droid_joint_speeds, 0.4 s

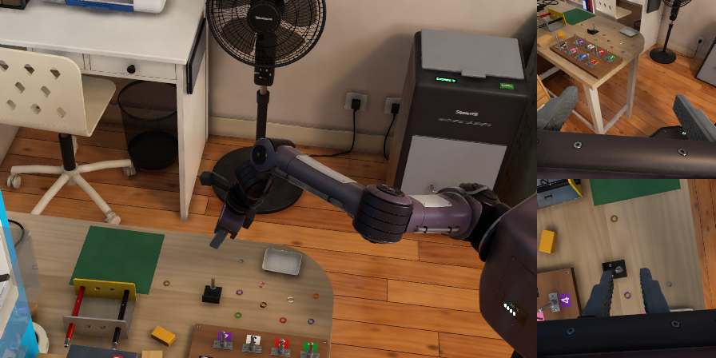R joints 119 0 102 95 62 11 40, 446 -599 168, 25 -26 -93, -77 -64 -3, 30. L joints 50 66 -34 120 -62 43 -124, 394 89 251, -14 -91 -40, -98 17 -4, 110. Torso joints 641. Camera 1197 416 1577, -47 -54 -70, -78 62 5

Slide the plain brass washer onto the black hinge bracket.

[-0.29, 0.48, 0.35, -0.94, -0.11, 0.30, 0.46, 0.72, 0.00, 0.00, 0.00, 0.00, 0.00, 0.00, 0.00, 0.00, 0.000]
